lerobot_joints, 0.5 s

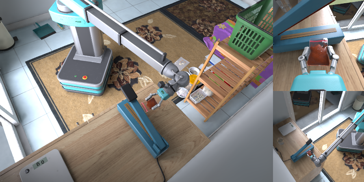R joints -53 286 290 -60 -103 -82, 793 708 98, 54 -69 -48, -79 -62 0, 47. Torso joints 536. Camera 1229 663 834, -56 -4 -83, -14 99 5
{"j1.pos": -52.9, "j2.pos": 285.9, "j3.pos": 290.0, "j4.pos": -60.3, "j5.pos": -102.8, "j6.pos": -82.5, "grip.pos": 67, "t1.pos": 535.8}

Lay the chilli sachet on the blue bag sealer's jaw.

{"j1.pos": -49.6, "j2.pos": 291.1, "j3.pos": 295.2, "j4.pos": -60.8, "j5.pos": -98.7, "j6.pos": -84.7, "grip.pos": 67, "t1.pos": 535.8}
